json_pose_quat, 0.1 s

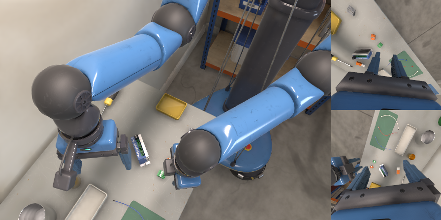R 679 -220 304, 12 12 -99, 55 -83 -3, 94. L 590 -86 165, 2 -14 -99, 80 59 -7, 34. Camera 740 -38 812, -41 -23 -89, -49 87 0
{"right": {"position": [0.679, -0.220, 0.304], "rotation": [0.039, -0.954, -0.288, -0.077], "gripper": 0.094}, "left": {"position": [0.590, -0.086, 0.165], "rotation": [0.038, 0.447, 0.892, -0.059], "gripper": 0.034}}

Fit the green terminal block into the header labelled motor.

{"left": {"position": [0.584, -0.105, 0.146], "rotation": [0.045, 0.582, 0.810, -0.055]}}
